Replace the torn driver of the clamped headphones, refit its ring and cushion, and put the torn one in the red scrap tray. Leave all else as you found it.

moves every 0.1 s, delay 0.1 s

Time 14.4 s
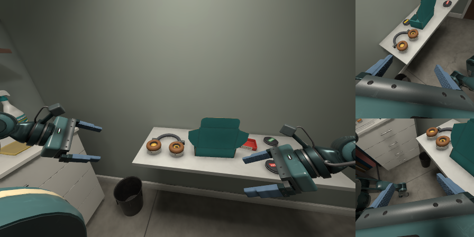C527 R548577312429564529541505591110e615581238 L432569337561562549532537413110e383587258 E524527

hold
R505502499499505499500
R512505496497512498500
R518507494496517498500
R519507494496518498500
R520507494495518498500
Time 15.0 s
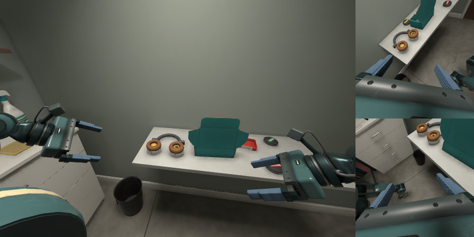C527 R554579310437567539557507582110e618581233 L432569337561562549532537413110e383587258 E524527

R520507494495519498500
R520507494495519497500
R520508494495518497500
R520508494495518497500
R520507493496518498500
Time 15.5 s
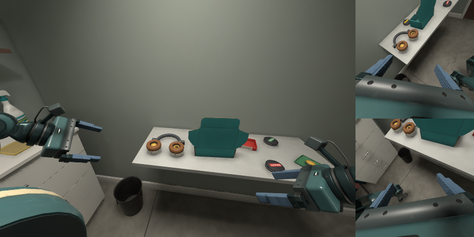C527 R564583307455574551582510557110e622578222 L432569337561562549532537413110e383587258 E524527

R520507493496519498500
R521507493495519497500
R521508492495518497500
R520507492495518497500
R521507492495519497500
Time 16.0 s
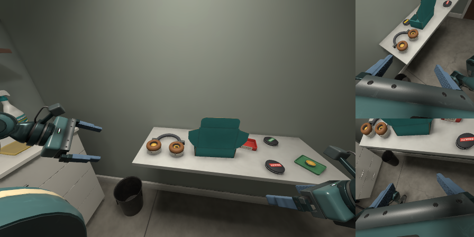C527 R576587303480580556597509522110e625574215 L432569337561562549532537413110e383587258 E524527

R521507492495519498500
R520508492495518498500
R520507492495518497500
R521507491495519497500
R521507491496519497500
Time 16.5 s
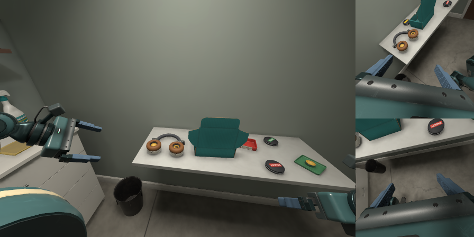C527 R587591298503586551599505486110e626573213 L432569337561562549532537413110e383587258 E524527

R520507491496518497500
R519506491495518498500
R514504493496513498500
R506502497
R501501499500501500500
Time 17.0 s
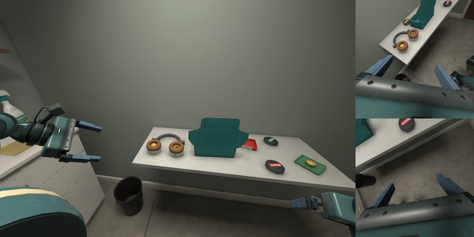C527 R595594294518588543592500462110e626573213 L432569337561562549532537413110e383587258 E524527

R500500500
R500500500500500500500
hold
L501500502
L503500505501499500500
L504500509503499501500
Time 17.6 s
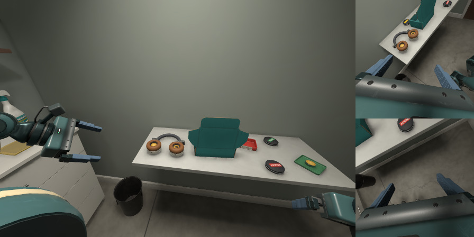C527 R595594294518588543592500462110e626573213 L432569337561562549532537413110e383587259 E524527

L506501512504498501500
L508501515505498501500e502502508
L511500518506498501500e502502511
L513498521507497501500e502501512
L515497522508497501500e502500512
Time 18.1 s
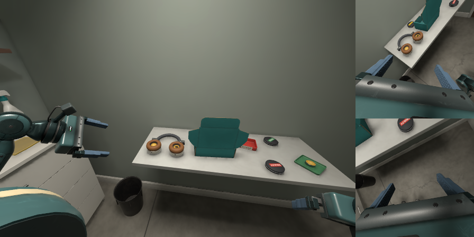C527 R595594294518588543592500462110e626573213 L436569345558559556534545418110e384587263 E524527

L517496523510498502500e502500513
L519495525512498502500e502500514
L522493525514498502500e502499515
L526490523515499502500e502498516
L529487521517501503500e503498517
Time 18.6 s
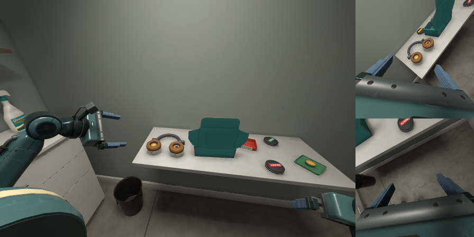C527 R595594294518588543592500462110e626573213 L445567357554549568536560428110e385586269 E524527

L532484519519502503500
L536482515521504502500
L540480510522506502500
L543477504525507503500e503494518
L545473498528509505500e502492518
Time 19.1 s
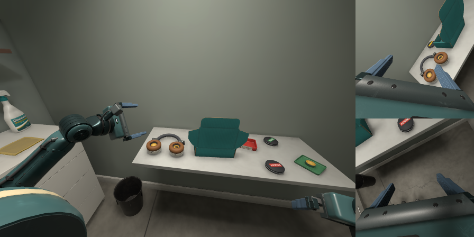C527 R595594294518588543592500462110e626573213 L466557366557522579528585455110e387584281 E524527

L545470492533511506500e504493517
L543466488538512509500e506497517
L541465483543511512500e508499517
L537464478548508514500e510501517
L535467474553506517500
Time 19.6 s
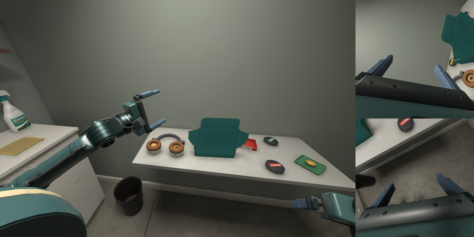C527 R595594294518588543592500462110e626573213 L488541360572481567510598517110e390582290 E524527

L533472470556504518500
L533478467558502519500
L533487463560500519500
L534496461561500519500
L535507461562500518500e517501518
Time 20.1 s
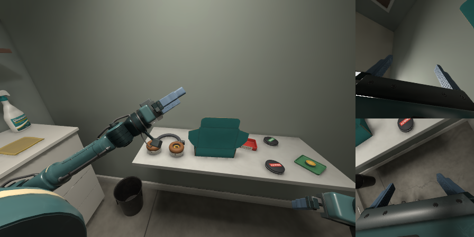C527 R595594294518588543592500462110e626573213 L504529344584456531489543590110e396584298 E524527

L535517462562500517500e519502518
L534528465561501517500e518500518
L531536469560503518500e517495519
L527543476559504517500e516493519
L523549483557506517500e516492518
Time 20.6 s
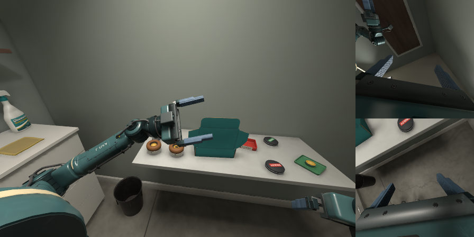C527 R595594294518588543592500462110e626573213 L522540325596476485495434575110e406584307 E524527

L519552490555508517500e516491517
L514552498552509518500e516491516
L508551505549510518500
L503548511545511518500
L499544517542511518500
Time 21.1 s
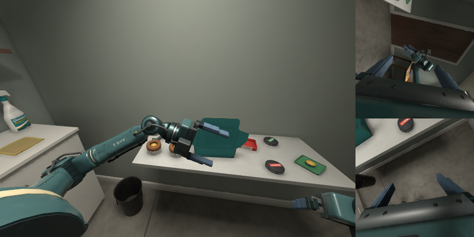C527 R595594294518588543592500462110e626573213 L531567320591529472525405484110e414579316 E524527

L496538521539511518500
L493533525535510518500
L491527526531510517500
L489522526528509517500e511492508
L489516524524508516500
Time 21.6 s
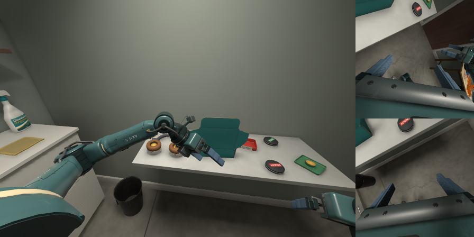C527 R595594294518588543592500462110e626573213 L529586332571570490539449423110e420573322 E524527

L489512523520507514500
L490509521517506512500
L491506517514504511500
L492504514511503509500
L494502511508502507500
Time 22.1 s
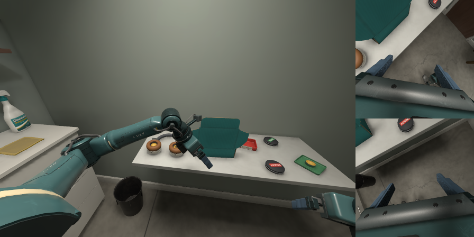C527 R595594294518588543592500462110e626573213 L523593344550586512535492407110e424568326 E524527

L496501507505502504500
hold
hold
hold
B504500505
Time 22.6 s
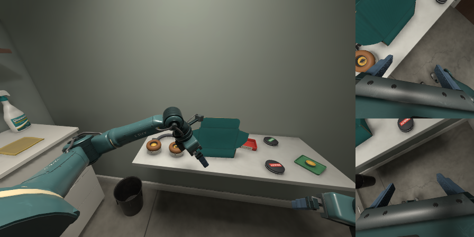C527 R595594294518588543592500462110e626573213 L522593347546587516533500406110e425567326 E524527

B514501519
B527503537
B539505553
B546506562
B549506566
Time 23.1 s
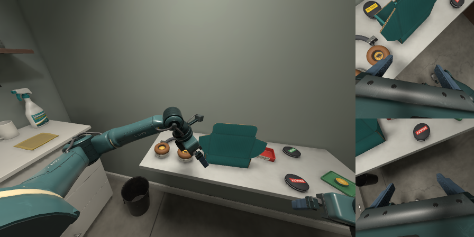C527 R595594294518588543592500462110e626573213 L521593347546587516533500406110e425567326 E524527

B547506563
B540505554
B529503540
B516501523
hold
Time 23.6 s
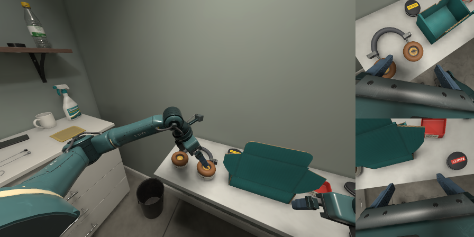C527 R595594294518589543592500462110e626573213 L522593346546587516533499406110e425567326 E524527

hold
hold
hold
hold
hold
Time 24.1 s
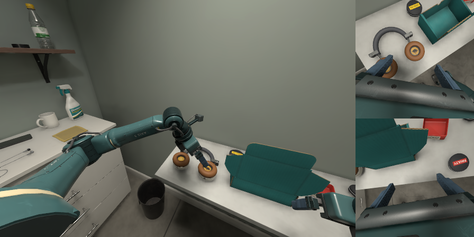C527 R595594294518588543592500462110e626573213 L522593347546587516533500406110e425567326 E524527

L500500500
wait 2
E492502
E469507
E436515
E402523
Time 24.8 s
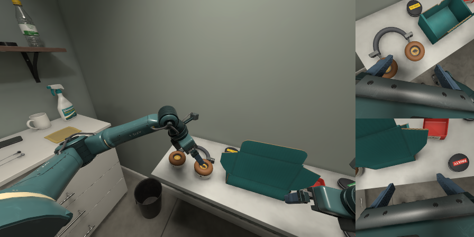C528 R588593304513588545596500472110e626572226 L509593348544587521543500410110e415567318 E518528

E379528
E371530
E380528
E405522
E441513
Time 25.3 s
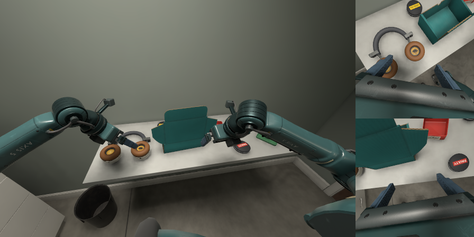C537 R527590342485588544595500533110e603569302 L437590333524587543587500451110e378563253 E483537

hold
hold
hold
hold
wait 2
L504509507500500500492
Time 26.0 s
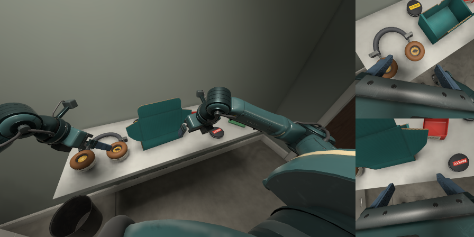C538 R515589345480588542591500542110e595569312 L426589326520587545592500460110e376563241 E477538

L507519516
L511529525
L512535528
L510541522
L506542514
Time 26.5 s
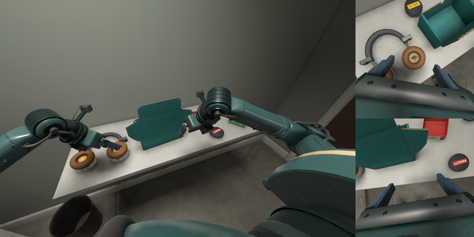C538 R515590345480588542591500542110e595569312 L431600335520587545592500460102e381568248 E477538

L503534506
L501524502
L500513500
hold
hold
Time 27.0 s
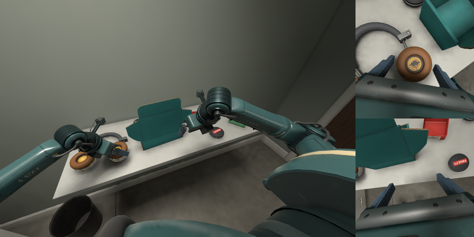C538 R515589345480588542591500542110e595569312 L432616339520587545592500460102e385574249 E477538

hold
L500500500500500500460
hold
hold
hold
hold
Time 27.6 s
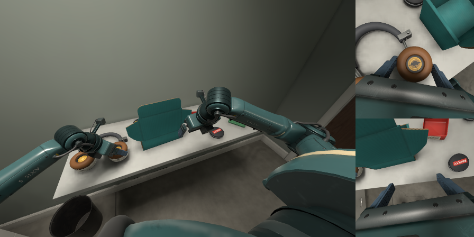C538 R515590345480588542591500542110e595569312 L432616339520587545592500460087e385574248 E477538

hold
L500497500
L500492500
L500486500
L500481500
L500476500
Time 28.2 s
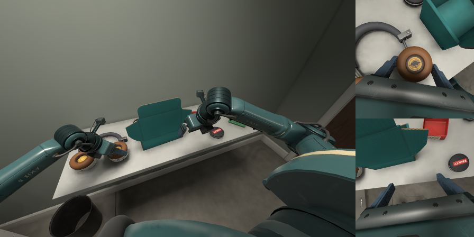C538 R515590345480588542591500542110e595569311 L432615338519588544592500460087e385574248 E477538

L500486499
L500490500
L500494500
hold
hold
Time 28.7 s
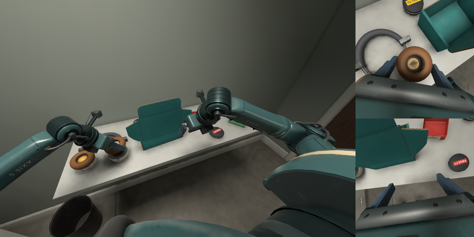C538 R515590345480588542591500542110e595569312 L432607339520587545592500460087e384571250 E477538

L507495493500498500500
L516490484500496500500
L527493473500492500500
L535501469500489500500
L545505476500487500500
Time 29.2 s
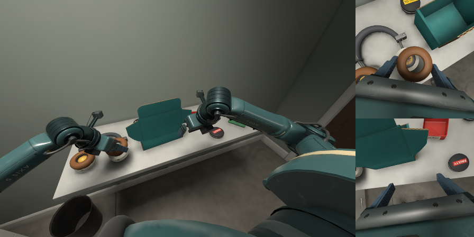C538 R515590345480588542591500542110e595569312 L440605330516587547595500468087e384573249 E477538

L551504488499487500500
L553502503499487499500
L550503514500487499500
L538513520500486500500
L524525521500487500500
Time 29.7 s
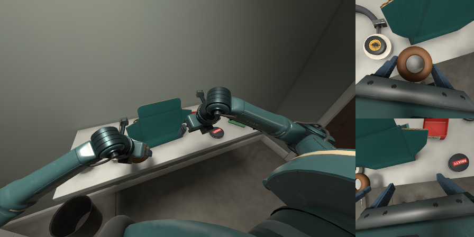C538 R515589345480588542591500542110e595569312 L464606328505587549599500490087e399578263 E477538

L510534514500490500500
L501536505501493500500
L498529500501496500500
L499519500
L500509500
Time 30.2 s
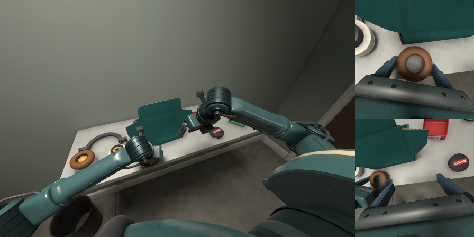C538 R515589345480588542591500542110e595569312 L470622334497587549600500507087e410585265 E477538

hold
hold
L500500500500500500500
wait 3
L500500500500500500515
hold
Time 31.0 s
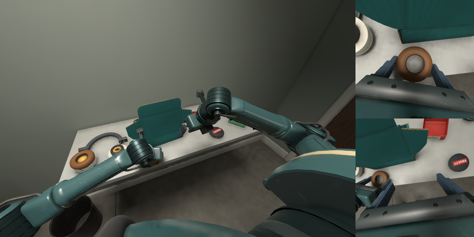C538 R515589345480588542591500542110e595569312 L470623334496587550600500507087e410585265 E477538

hold
hold
L500496500499501500500
L500487499498503500500
L501477498497506501500
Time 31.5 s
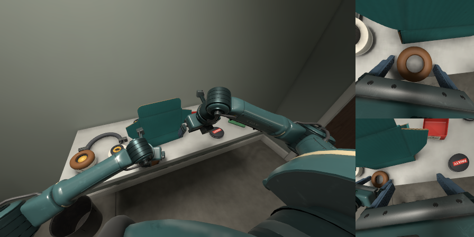C538 R515589345480588542591500542110e595569312 L470621334497587548600500505102e410584266 E477538

L500469498494511503500
L498468494493515504500
L491474485492516503500
L483484476492516503500
L477493472492516504500
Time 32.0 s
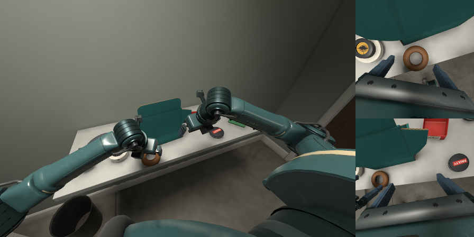C538 R515590345480588542591500542110e595569312 L466607328503593537598505479102e403575268 E477538

L474499473493516504500
L470500479493516504500
L466500486492516504500
L464501493492515504500
L463501500492515504500
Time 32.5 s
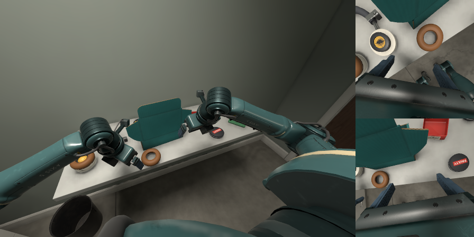C538 R515589345480588542591500542110e595569312 L452607318505597525588507453102e392571260 E477538

L464500506492516504500
L466500513492516504500
L472500521492516504500
L479500527493516504500
L488501532493516504500
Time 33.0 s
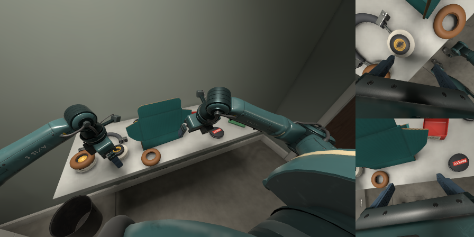C538 R515589345480588542591500542110e595569312 L434607327504600508568503427102e389563261 E477538

L494504531493515504500
L497508525495511503500
L498511517498507502500
L499507509
hold
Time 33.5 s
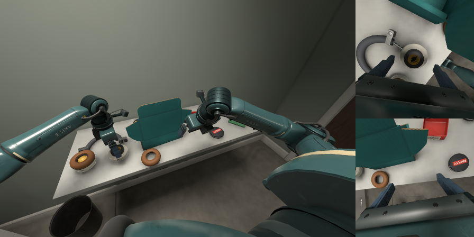C538 R515589345480588542591500542110e595569312 L432610338500600500554500416102e398560270 E477538

hold
L500506500500500500464
L500512500
L500514500
L500512500
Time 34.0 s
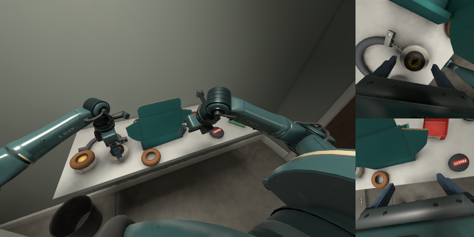C538 R515590345480588542591500542110e595569312 L432614338500600500554500416088e399562271 E477538

L500508500
L500503500
hold
hold
L500500500500500500481
hold
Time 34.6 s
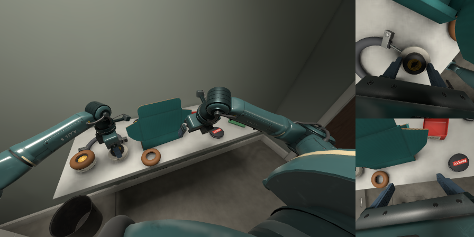C538 R515590345480588542591500542110e595569312 L432616338500600500554500416062e399563270 E477538

hold
hold
hold
L500500499500500500492
L500500499500495500500
L500500499500488500500
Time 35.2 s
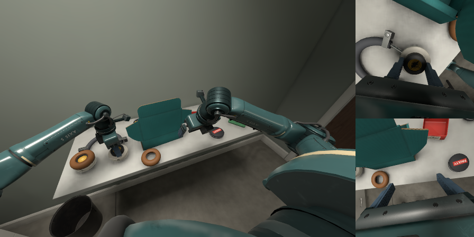C538 R515590345480588542591500542110e595569312 L432616338500600500555500416054e399563270 E477538

L500500500500475500500
L500500500500460499500
L500500499500450499500
L500500499500447499500
L500500499500447499500e504510499
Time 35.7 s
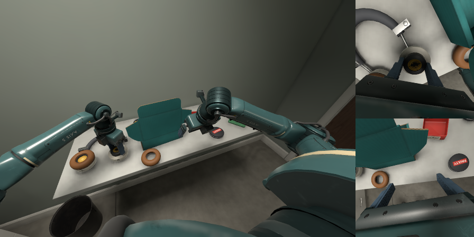C538 R515590345480588542591500542110e595569312 L432616338500600500593500464054e400564270 E477538

L500500499500448499500
L500500499501448498500
L500500499501447498500
L500500499501448498500
L500500499501448498500
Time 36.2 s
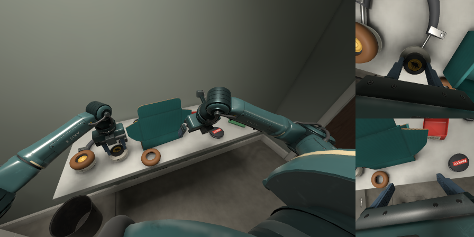C538 R515590345480588542591500542110e595569312 L432616338499600499583501556054e402568270 E477538

L500500499502448498500
L500500499502447498500
L500500499502447498500
L500500499502447499500e505513496
L500500499502448499500
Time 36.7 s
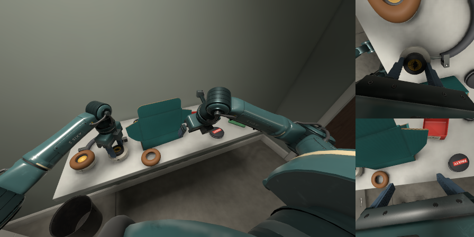C538 R515590345480588542591500542110e595569312 L432616338500600498502502600054e404572270 E477538

L500500499502448500500
L500500499502459500500
L500500499502479500500
hold
hold
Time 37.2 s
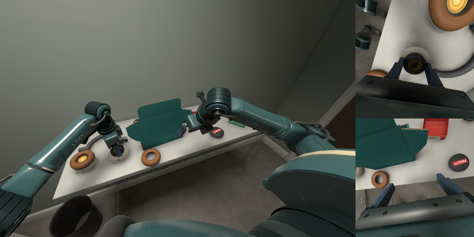C538 R515590345480588542591500542110e595569312 L432616338501600499441501580054e407576269 E477538

L500500500500500500500
hold
hold
hold
L500500500500500500510
hold
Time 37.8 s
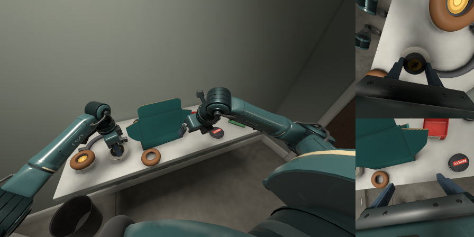C538 R515590345480588542591500542110e595569312 L432616338501600499440501580060e407576270 E477538

hold
hold
L500500500500502500500
L500500500501517501500
L500500499501536502500
L500500499501548501500
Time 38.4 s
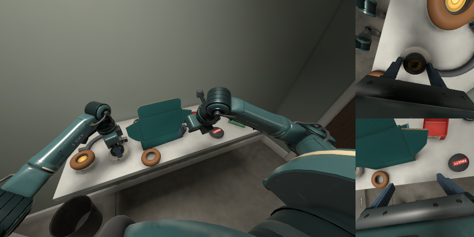C538 R515590345480588542591500542110e595569312 L432616338501600499448501585064e407576269 E477538

L499500500500551500500
L500500500500551500500
L500499500500550501500
L500500500500550501500
L500500501500550500500
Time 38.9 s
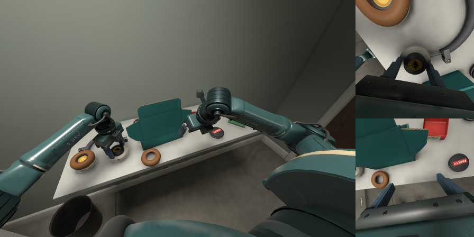C538 R515590345480588542591500542110e595569312 L432616338500600500544500590064e402570270 E477538

L500500500500550500500
L500499500500551501500
L500500500500551501500
L500500500500551501500e499497501
L500500500500550500500
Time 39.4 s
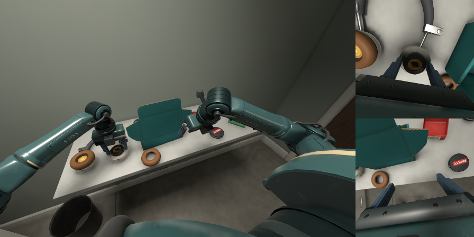C538 R515590345480588542591500542110e595569312 L432616338500600500598500519064e400567270 E477538

L500500500499550500500
L500500500500551501500
L500500500500551501500
L500500500500551501500
L500500500500549500500
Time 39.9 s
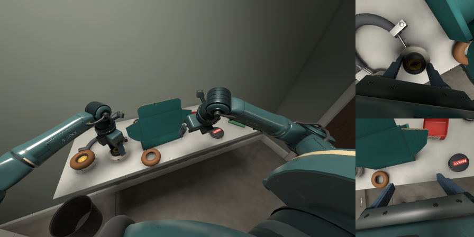C538 R515590345480588542591500542110e595569312 L432616338500600500580500440064e400564270 E477538

L500499500500534500500
L500499500500514500500
L500500500
hold
L500501500500500500482
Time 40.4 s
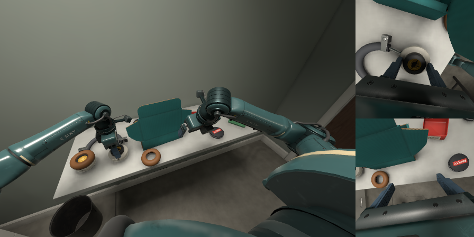C538 R515590345480588542591500542110e595569312 L432616338500600500542500409064e399562270 E477538

hold
L500500500
hold
L500500500499498500500
L500500500500483500500
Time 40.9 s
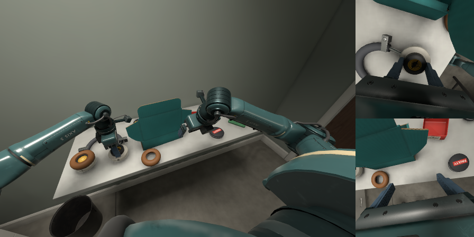C538 R515590345480588542591500542110e595569312 L432616338500600500543500410055e399562271 E477538

L500500499500464499500
L500500499500452499500
L500500499500450499500
L500500499500449499500
L500500499500449499500e504509500
